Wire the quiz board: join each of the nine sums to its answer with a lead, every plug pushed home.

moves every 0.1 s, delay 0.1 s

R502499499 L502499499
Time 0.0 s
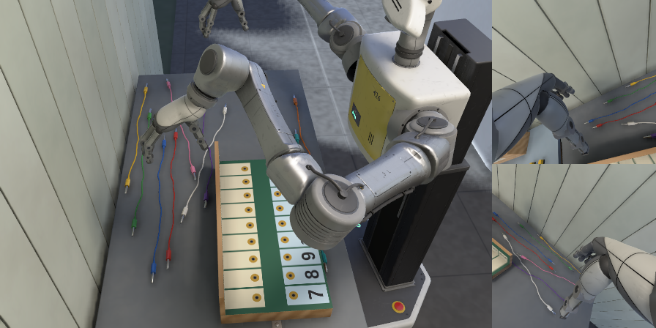C545 R487670558500600500402500479104t509490633i525612635m507613635r489613631e539660634 L462676436500600500598500521104t509510633i525388635m507387635r489387631e536653370

Li499500500m500502500
L501499499i497500500m499521498r499511501
Li494500500m498547484r499545493
R501499500 Li493500500m500558458r500563468
Lm501542454r501554444
Li497500500m502518467r502525449
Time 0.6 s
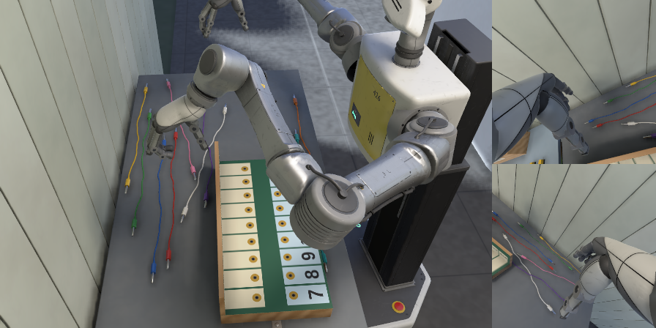C545 R487670558500600500402500479104t509490633i525612635m507613635r489613631e539660634 L462676436500600500598500521075t509510633i517388635m506449598r488451600e536653370

hold
Lm500502493
Lm500500495r500500498
Ri499500500m500498500 Lm500500496
Ri497500500m499479498r500489501
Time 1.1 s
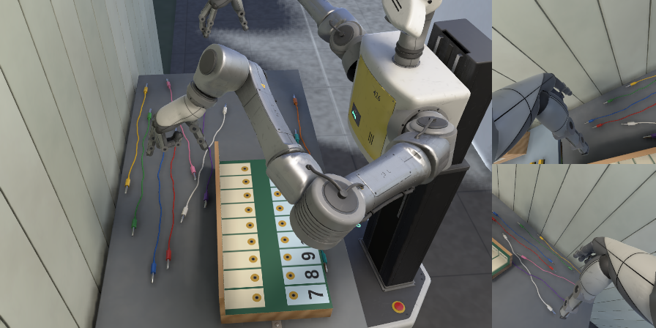C545 R487670558500600500402500479104t509490633i525612635m507612635r489613631e539660634 L462676436500600500598500521073t509510633i516388634m506453581r489457572e536653370

Ri494500500m498453484r499455493
Ri493500499m500441458r499437468
Rm501458454r500446443
Rm502482466r501475449
Rr501494476
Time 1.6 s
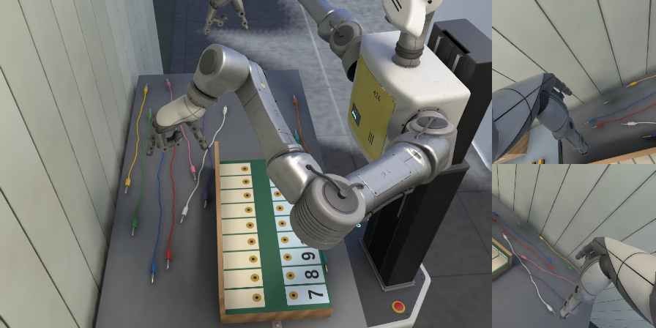C545 R487670558500600500402500479074t509490633i517612634m506548588r488543580e539660634 L462676436500600500598500521073t509510633i516388634m507453580r489457572e536653370

Rm500499493r501499493
Rm500500495r501500497
hold
Rr500501498
L501499500500501501500
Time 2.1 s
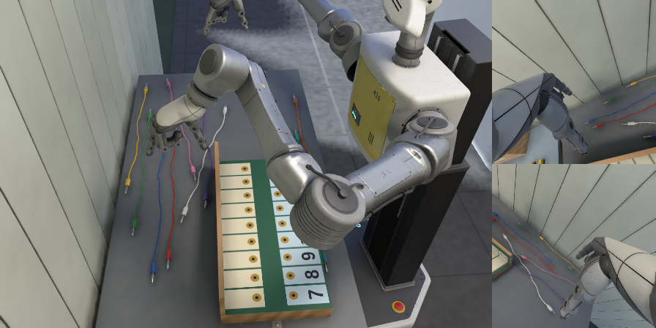C545 R487670558500600500402500479074t509490633i517612634m507547580r490543572e539660634 L462676436500600500598500521073t509510633i516388634m507453580r489457572e536653370

L498499503500503502500
L495498506499506504500
L492497509499510507500
L489496512498513509500e499504500
L487494515497516511500e498504501
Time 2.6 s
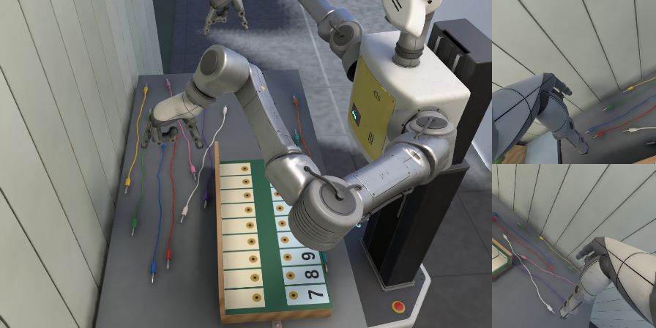C545 R487670558500600500402500479074t509490633i517612634m507547580r489543571e539660634 L457675440491600498599509506073t509510633i516388634m507453580r489457572e535654371

L484491518495519515500e497507501
L483489521491523518500e497507501
L482485523487526522500e497508501
L481480524481528527500e496508502
L482478524475529530500e496506503
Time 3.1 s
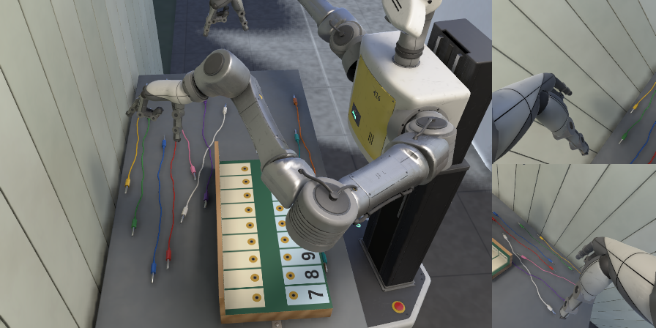C545 R487670558500600500402500479074t509490633i517612634m507547580r489543571e539660634 L445667452454588490583539459073t509510633i516388634m507453580r489457572e533657372

L485476523469529533500
L488476520463527535500
L490480518458525535500
L493485517454524535500
L497492516452524534500
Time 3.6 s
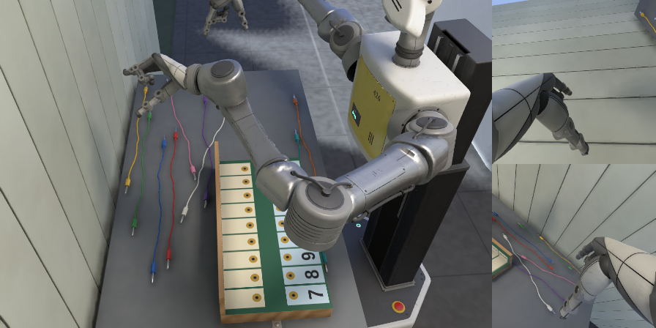C545 R487670558500600500402500479074t509490633i517612634m507547580r489543571e539660634 L436654463406529482524520405073t509510633i516388634m507453580r489457572e532657373

L500500514451524534500
L504509512450524533500e505502494
L508516511449525533500e507501492
L514522511449528534500
L521527512449531535500
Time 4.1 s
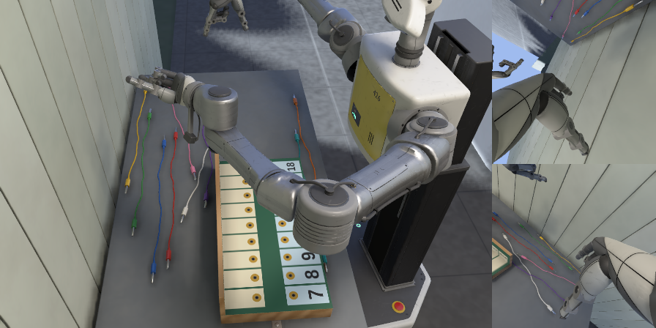C545 R487670558500600500402500479074t509490633i517612634m507547580r489543571e539660634 L439657473411469533495435424073t509510633i516388634m507453580r489457572e536655369

L531530513447535537500
L541531515445540540500
L544528514445541539500
L539524509448538535500
L529517502452532530500e499466516
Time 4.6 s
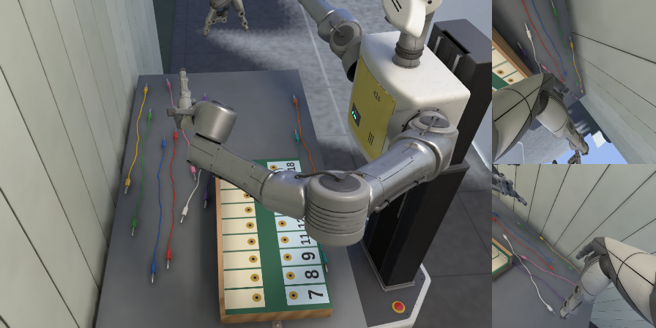C545 R487670558500600500402500479074t509490633i517612634m507547580r489543571e539660634 L462674483480497598535406504073t509510633i516388634m507453580r489457572e539644370

L518512495454526527500e498468518
L508510486454522525500e498469520
L501510477453520524500e499469522
L496511468451520521500e499471522
L495512458447521517500e498472525
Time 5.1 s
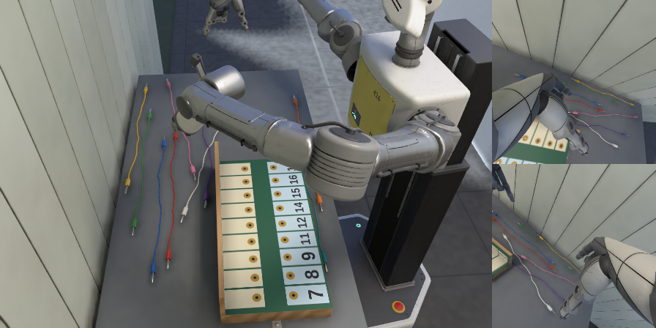C545 R487670558500600500402500479074t509490633i517612634m507547580r489543571e539660634 L466685472504572569581457540073t509510633i516388634m507453580r489457572e540627380

L496513449444521512500e497474526
L499510446444520506500e496478526
L502504448449517501500e496482524
L504500453456514497500e496486521
L506496459462511495500e496489518
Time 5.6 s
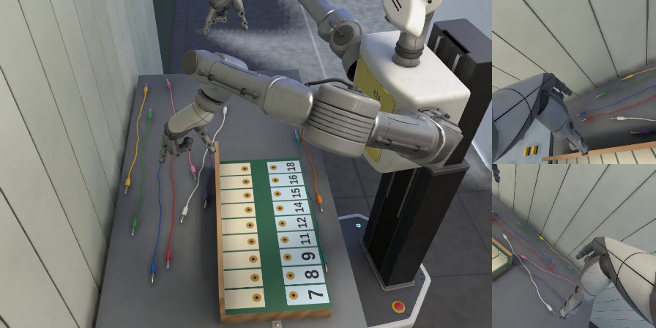C545 R487670558500600500402500479074t509490633i517612634m507547580r489543571e539660634 L465691442505598481597501526073t509510633i516388634m507453580r489457572e539616391

L506494466469508494500e496492516
L506492473474506494500e497493514
L505492479479505495500e497495512
L505492484484503496500e498497509
L504495490490502497500
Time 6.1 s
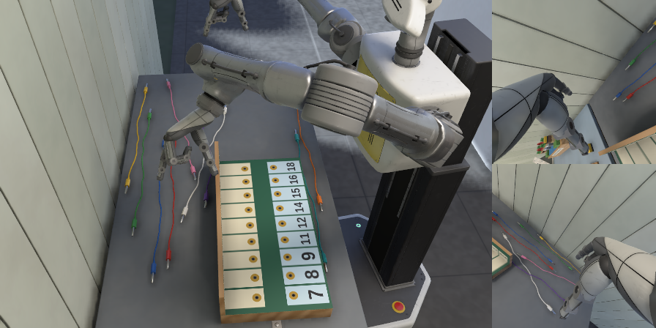C545 R487670558500600500402500479074t509490633i517612634m507547580r489543571e539660634 L467687426508579440599500514073t509510633i516388634m507453580r489457572e539613396

L502497495
hold
hold
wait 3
L503499498
hold
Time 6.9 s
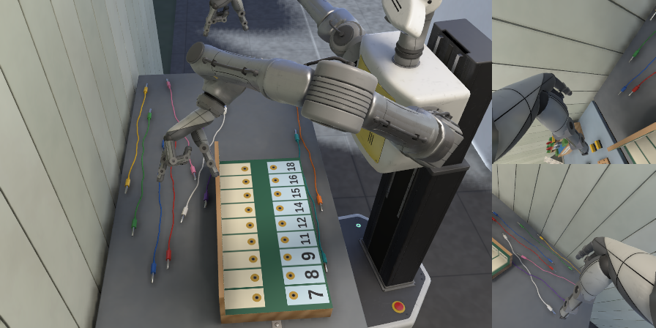C545 R487670558500600500402500479074t509490633i517612634m507547580r489543571e538660634 L468686425509577437599500513073t509510633i516388634m507453580r489457572e539612397

hold
hold
hold
L501499500499500500500
hold
L502499499500500500500
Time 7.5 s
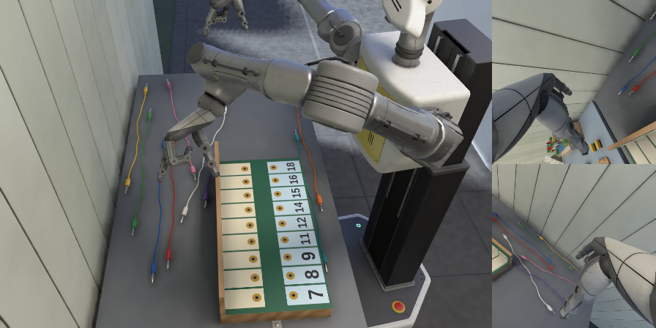C545 R487670558500600500402500479074t509490633i517612634m507547580r489543571e538660634 L468686425509576436599500513073t509510633i516388634m507453580r489457572e539612397

hold
hold
hold
hold
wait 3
R498504498502500501500t500504501i499492502 L500503499t501496501i500506501
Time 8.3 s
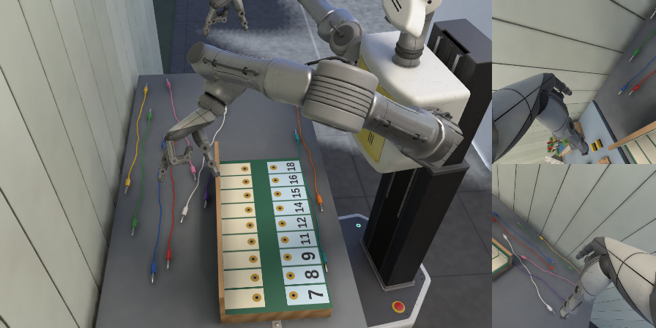C545 R487670558500600500402500479074t509490633i517612634m507547580r489543571e538660634 L468686425509576436599500513073t509510633i516388634m507453580r489457572e539612397

R494511496503501501500t501507501i499489502 L498509499t501493501i500510501
R490519494505502501500t502510500i500487501 L495515499t502490501i500511501
R485525493507502501500t502511500i500489500 L493520499t502490500i500510500
R480533492509502502500t502510500i500490497 L492526498t502490500i500510498
R477539491511503503500t502509497i500490493 L491530498t502491497i500511494
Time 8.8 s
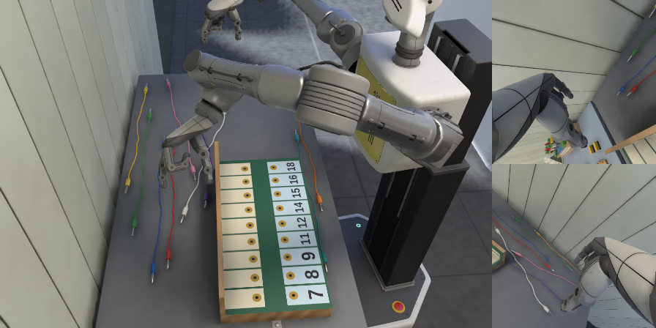C545 R480680556499600509402501482053t511502634i516596635m507547580r489543571e530664630 L465693425509576436599499513054t511498634i516402635m507453580r489457572e534617398

R476542490512504503500t502510494i500490490e472513482 L490533498t502491494i500511491
R475542489512504503500t502510491i500491491e472512480 L490534498t502490491i500510490
R474543489513503503500t503510491i501491495e471516478 L490534498t502490491i500509494
R474544490512503503500t502510494i501490498e471523476 L489533499t502490493i501509497
R475544490512503504500t502509497i501493499e473519477 L489533499t502491497i501510500
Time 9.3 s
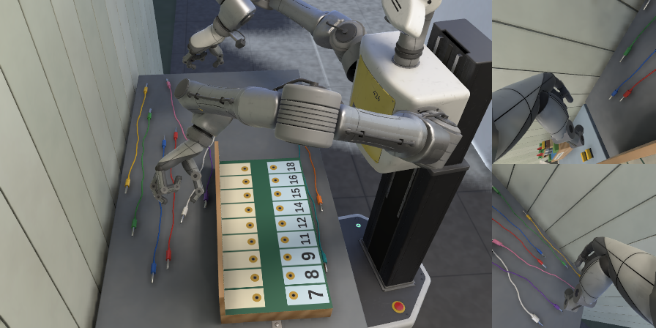C545 R466703552497595532401501488029t514518624i517580624m507547580r489543571e515673620 L459712424509576436599499513029t514482624i517420624m507453580r489457572e525628401

R475545490512503504500i500494500e476514475 L490534499t501493499i501505500
R474544489512503503500t501504500i501495500e475510473 L490533498i501505500
R474543489512504503500t501504500e475507470 L490532498t500496500
R476540491511503503500e477501469 L490530498t501496500i500503500
R480536492510502503500t501505500i500499500e480498470 L492527498t501496500
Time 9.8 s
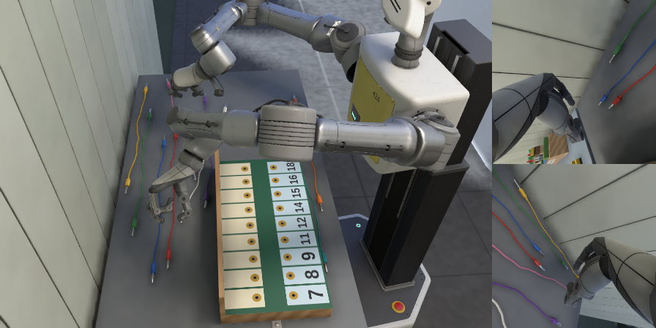C545 R451727548496585552400498495016t516527622i518571624m507547580r489543571e502677605 L452730424509576436599499513016t516473622i518429624m507453580r489457572e518641405

R484529494508502503500t500506499i500493498m500500499r500500499e483499475 L494522499t500497499i500504499r500500499
R487521495506502503500t500501500i499500500m500500501r501500500e486497477 L495514500500500501500t501490497i502511495m500500497r500500497
R491516497504501502500t500501500i500501500m500500501r500500501e490500483 L498513500t500499500i500501500m500499500r501500500
R494510497503500501500m500500501r500500501e493500488 L498507499i499497501m500500501r500500501
R497507498e496500490 L500505499
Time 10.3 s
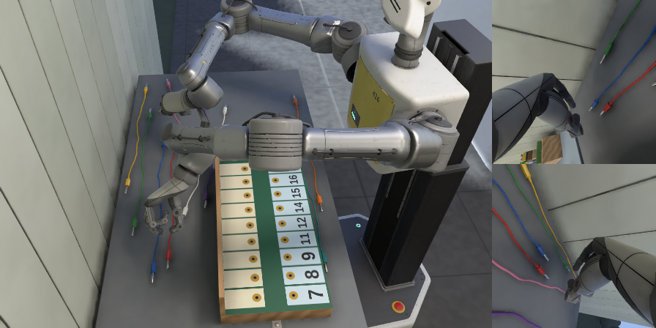C545 R443741546495577563400495498011t517531622i518570623m507547580r490543572e495676594 L449741424509576436599499514006t517466621i519434622m507453579r489457570e515648407

R498504498501501500500e495498492 L500502499
L501502500
Rt500499500
hold
R501499500
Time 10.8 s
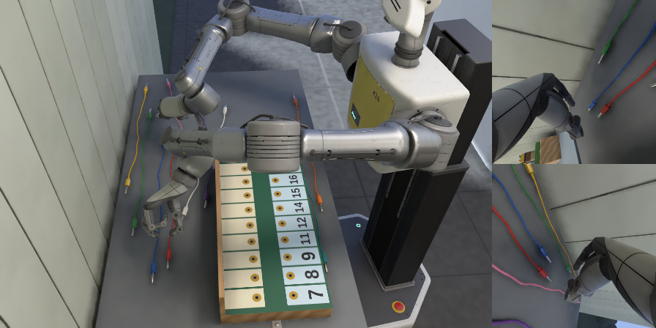C545 R442743545496576564400495499011t517531622i518570624m507547580r489543572e494675592 L448742424509576436599500513011t516469622i518430623m507453580r489457572e515648408

hold
R501499499 L501500499
hold
hold
R502498499
R502497499
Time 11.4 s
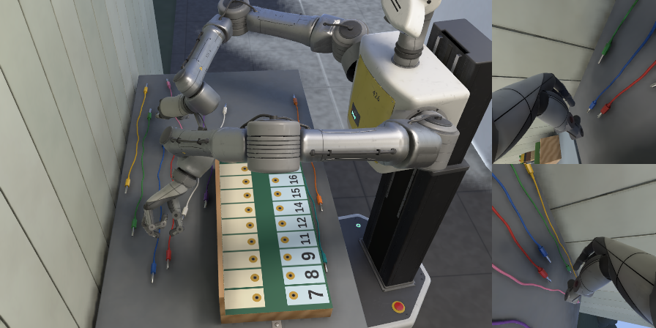C545 R441743545496577564400495499012t516531622i518570624m507547580r489543572e494675592 L448743424509576436599500513011t516469622i518430623m507453580r489457572e515648408

R502497499
hold
hold
R501506500 L501506499
R500514500 L501514499
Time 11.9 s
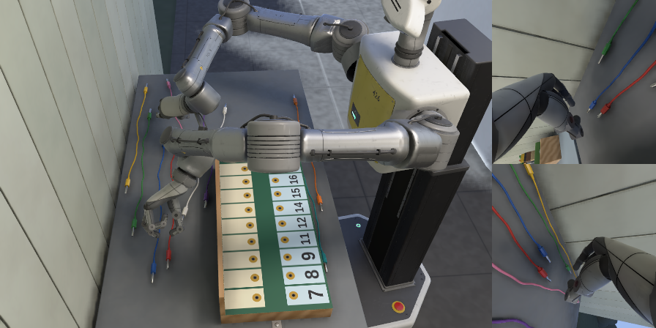C545 R442743545496577564400495499012t516531622i518570624m507547580r489543572e494676592 L448743424509576436599500513011t516469622i518430623m507453580r489457572e515649408

R500522500 L501522499
R500527500500501501500 L501527498
R500530500 L502529499
R500529500 L502529499
R502524500500500500500 L501523499
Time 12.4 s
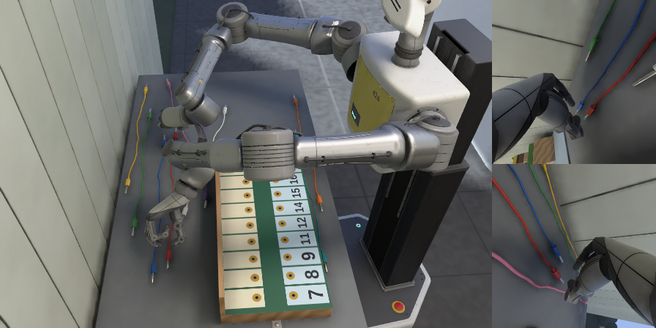C545 R441757546496576564400495500012t516531622i518570624m507547580r489543572e493684589 L448757423509576436599499514011t516469622i518430623m507453580r489457572e512659410

R501517500 L502518500500501500500
R501511499 L502511499
R501505499 L502505499
L501501500
L501500500
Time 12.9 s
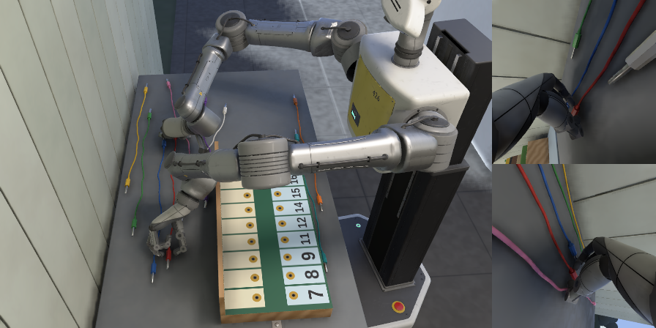C545 R441764546496576564400495500012t516531622i518570624m507547580r489543572e493687588 L448764423509576436599499513011t516469622i518430623m507453580r489457572e511664411

hold
hold
Rt500503500i500497500 L501500499t500497500i500503500
Rt501504500i500495500 Lt501495500i501504500
Li501504500
Rt501504500i501495500 L501501500t501495500i501505500
